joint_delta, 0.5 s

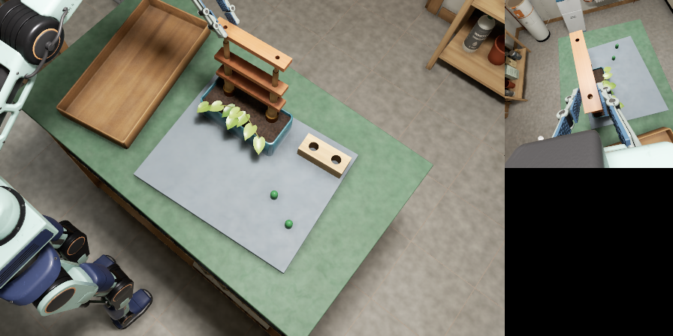R joints -3 53 4 39 139 -89 -89, 700 -120 395, 4 -61 -79, -100 -9 1, 35. Torso joints 452. Base. Camera 181 -638 1276, 29 24 -93, 64 -76 0

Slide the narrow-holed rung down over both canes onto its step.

R490497472520522519505465
